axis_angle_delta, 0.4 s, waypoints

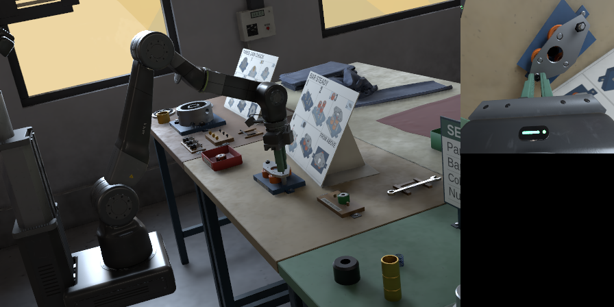R 569 26 73, 0 0 -100, 66 75 0, 12. Base. Camera 116 -1507 697, 18 93 -33, 95 -25 -17

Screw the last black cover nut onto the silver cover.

position: 0.0 0.0 -0.5; rotation: 0.00 0.01 -1.00 5.5; gripper: 0.0
base: 0.0 0.0 0.0
